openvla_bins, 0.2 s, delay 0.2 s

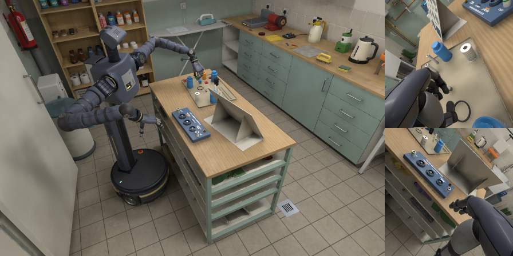R -234 14 1329, 6 77 63, 78 -43 46, 96, tips 15 -12 123, 21 106 124, 4 106 125, -13 107 122, -28 104 102. L 42 -427 2060, 5 77 64, -54 -52 67, 7, tips 17 -31 107, 18 -63 108, 6 -43 74, -10 -40 66, -21 -39 59. Base. Camera 1930, -5 -77 -63

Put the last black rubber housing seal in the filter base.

128 128 128 128 128 128 255 128 128 128 128 128 128 128 128 128 128 128 128 128 128 128 130 141 145 128 128 128 19 128 128 128 128 128 128 128 128 128 128 128 128 128 128 128 128 128 128
